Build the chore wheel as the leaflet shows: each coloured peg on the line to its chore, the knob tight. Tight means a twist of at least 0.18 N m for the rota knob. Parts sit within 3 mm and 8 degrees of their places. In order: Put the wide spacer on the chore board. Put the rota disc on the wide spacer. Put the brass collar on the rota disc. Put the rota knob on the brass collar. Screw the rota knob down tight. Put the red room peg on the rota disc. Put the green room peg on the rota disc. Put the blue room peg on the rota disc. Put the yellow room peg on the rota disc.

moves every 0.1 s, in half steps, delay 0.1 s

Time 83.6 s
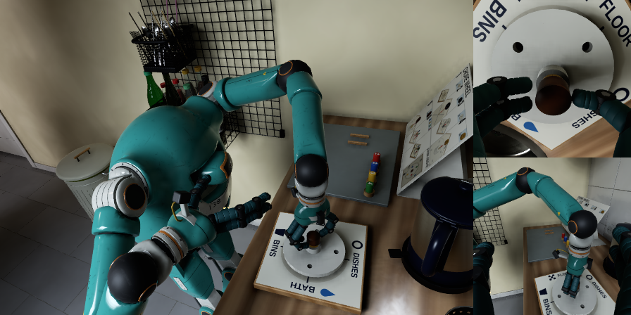C536 R483607370561508579579496439126t500425646i512574647m488574647e408666326 L525675391501600500592499539038t500528629i512473630m488473631e525594462

L502500501500442500500
L500500500500480500500
hold
hold
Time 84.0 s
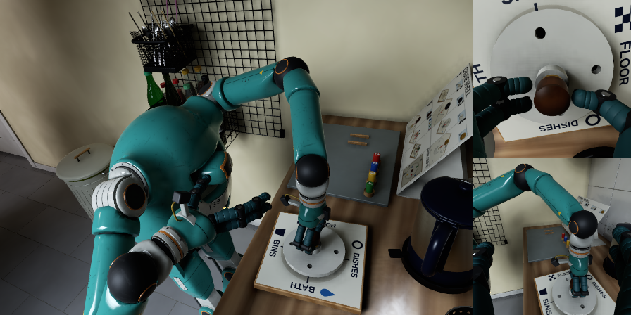C536 R483607370561508579579496439126t500425646i512574647m488574647e408666326 L525675391500600500557500582038t500528629i512473630m488473631e524591461

Lt500496500i500504500m500505500
Lt500495500i500505500
Lm500505500
Lt500502500i500505500m500505500
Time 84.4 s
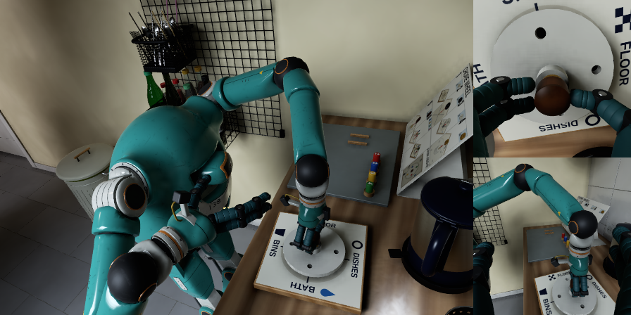C536 R483607370561508579579496439126t500425646i512574647m488574647e408666326 L525675392501600500557499582031t500525630i512477630m488476631e524591461

Li500505501m500505500
Lm500505500
Lt500498499i500500499m500501499
Lt500495498i500502498m500503498
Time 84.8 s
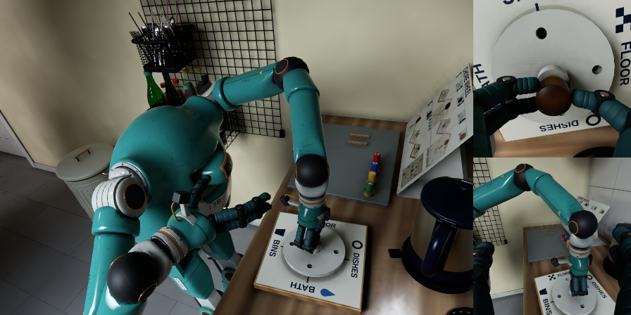C536 R483607370561508579579496439126t500425646i512574647m488574647e408666326 L525675391500600500557500582029t500527629i512481631m488481631e524591461

Lt500492497i500504497m500505497
Lt500492497i500505497m500506497
L500498500500508500500t500492497i500507497m500508497
L500498500500542500500
L500500500500580500500
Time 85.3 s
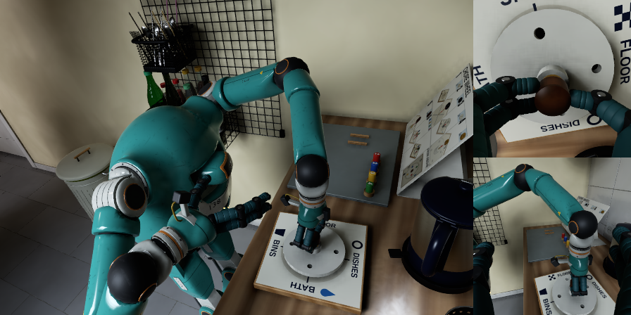C536 R483607370561508579579496439126t500425646i512574647m488574647e408666326 L525675391501600500563499578026t500524629i512480630m488481631e524592461

L500500500500596500500
L500500500500600500500e511514505
L500500500499600502500
L500500500500600500500
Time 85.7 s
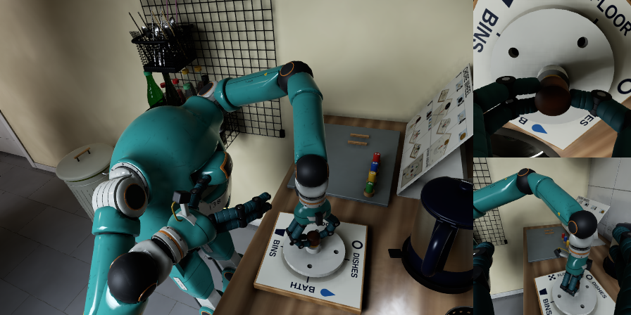C536 R483607370561508579579496439126t500425646i512574647m488574647e408666326 L525675391501600500599499516026t500524629i512480630m488481631e526595463

L500500500500600500500
L500500500500600500500
L498500499500600500500
L498500499500600500500
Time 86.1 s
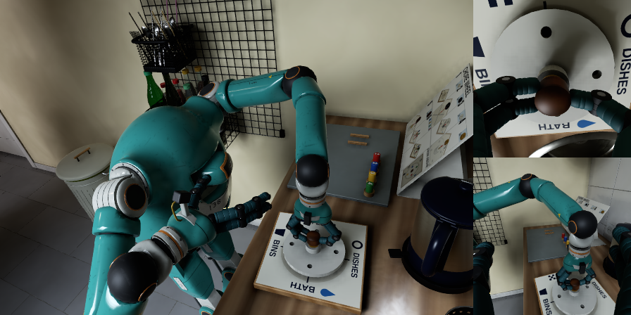C536 R483607370561508579579496439126t500425646i512574647m488574647e408666326 L525675392500600500583500444026t500524629i512481630m488481631e529599464

L498500499500600500500
L498500499500600500500e502510501
L498500499500600500500
L498500499500600500500
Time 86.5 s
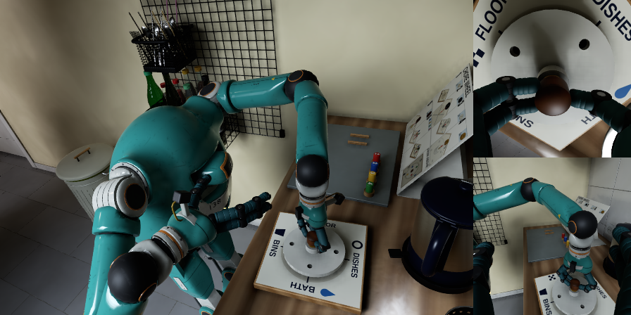C536 R483607371561508579579496439126t500425646i512574647m488574647e408666326 L525675392501600500521500402026t500524629i512480630m488481631e531603465

L498500499499600502500
L496500498499600502500
L496500498500600500500
L496500498500600500500
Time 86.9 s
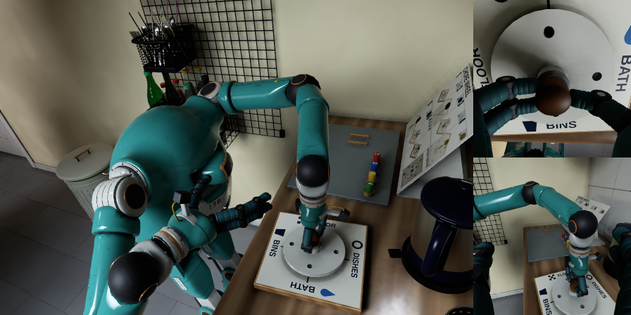C536 R483607370561508579579496439126t500425646i512574647m488574647e408666326 L525675392501600500447501415026t500524629i512480630m488481631e532606465

L496500498499600502500
L496500498499600502500
L496500498499600502500
L496500500500602500500e502504501
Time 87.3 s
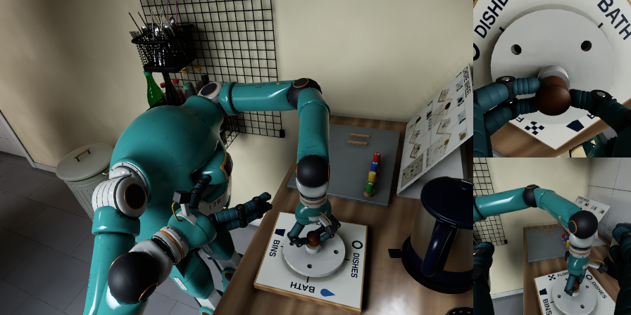C536 R483607371561508579579496439126t500425646i512574647m488574647e408666326 L525675392501600500403501475026t500524629i512480630m488481631e532609465

L496500500500600500500
L496500500499600502500
L496500500499600502500
L496500500499600502500
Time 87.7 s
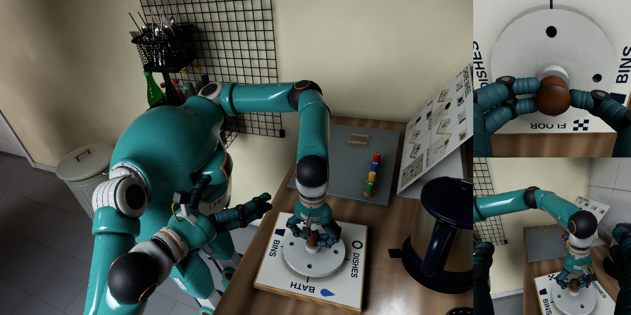C536 R483607370561508579579496439126t500425646i512574647m488574647e408666326 L525675391501600500413501549026t500524629i512480630m488481631e533611465

L496500500502602501500
L496500500502594501500
L497500501500558500500
hold
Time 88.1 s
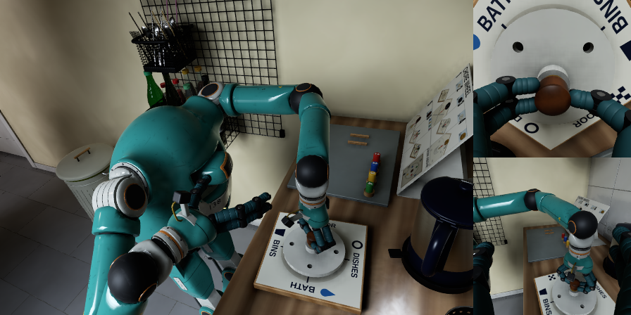C536 R483607370561508579579496439126t500425646i512574647m488574647e408666326 L525675391501600500465500594026t500524629i512480630m488481631e533614465

hold
L497500501502500501500
hold
hold
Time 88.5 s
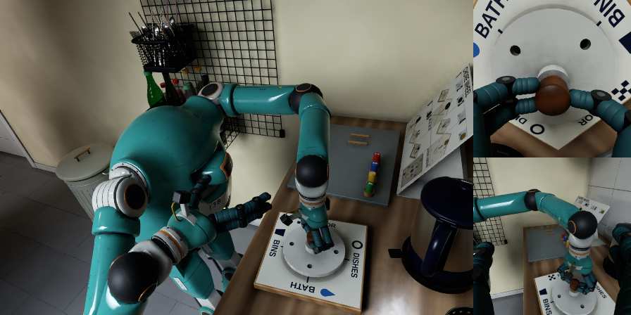C536 R483607370561508579579496439126t500425646i512574647m488574647e408666326 L525675391501600500469500595026t500524629i512480630m488481631e534614465

L497500501500496500500t500495498i500505498m500506497
L497500501500494500500t500498499i500502499m500502499
L497500501502490501500t500501500i500499500m500499500
L497500501502484501500t500502500i500498500m500498500
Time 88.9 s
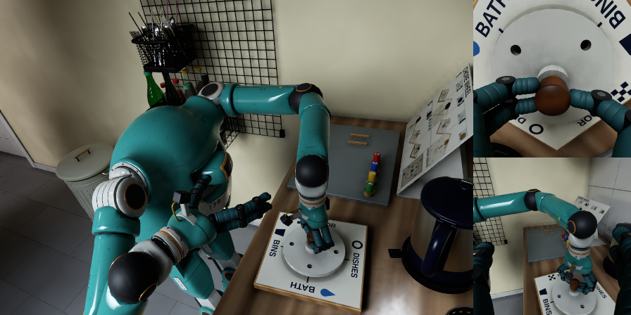C536 R483607370561508579579496439126t500425646i512574647m488574647e408666326 L525675391501600500466501594027t500524629i512480630m488480631e534614466

L497500501500470500500t500503500i500496500m500497500
L500500500500452500500t500505500i500495500m500496500
L500500500500428500500t500503500i500495500m500494499e498488499
L500500500500408500500t500501500
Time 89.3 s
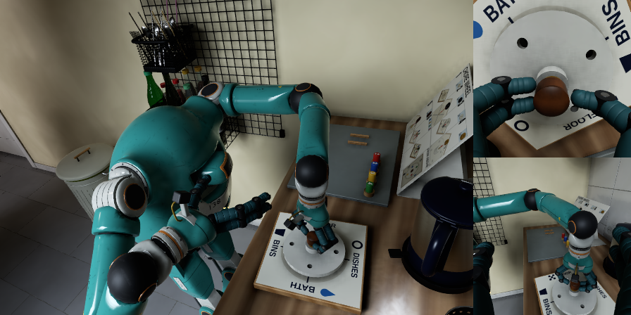C536 R483607370561508579579496439126t500425646i512574647m488574647e408666326 L525675391501600500446500584034t500527629i512477631m488477631e533613465

L502500501500400500500m500498499
L502500501500398500500
L500500500500398500500
L500500500500398500500
